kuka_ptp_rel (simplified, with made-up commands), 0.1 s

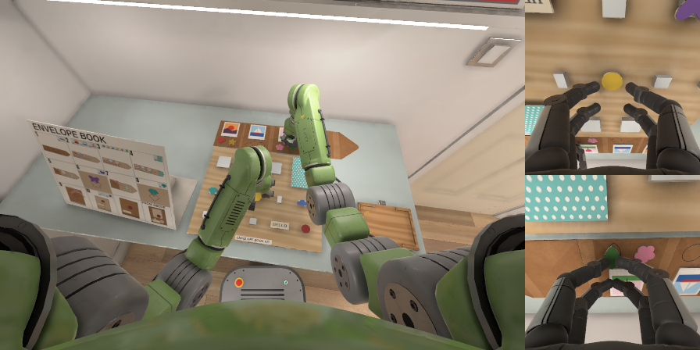R joints -9 19 34 57 134 124 62, 632 -128 35, 19 -3 -98, 13 99 -1, 6, tips 18 -10 146, 18 12 146, -18 6 146, -18 -6 146. L joints -32 -27 59 88 121 139 59, 410 18 43, 21 -2 -98, 14 99 1, 36, tips 18 26 146, 18 -26 146, -18 -26 146, -18 26 146. Torso joints 678. Base. Head 0 60. Camera 99 0 688, 50 0 -87, 0 -100 0

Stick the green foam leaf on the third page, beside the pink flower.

R: GRIP(0.0)
R: SET_thumb({thumb_x 0.0, thumb_y -2.0, thumb_z 1.0})
R: SET_index({index_x 0.0, index_y 2.0, index_z 1.0})
R: SET_middle({middle_x 0.0, middle_y 2.0, middle_z 1.0})
R: SET_ring({ring_x 0.0, ring_y -2.0, ring_z 1.0})
L: GRIP(35.9)
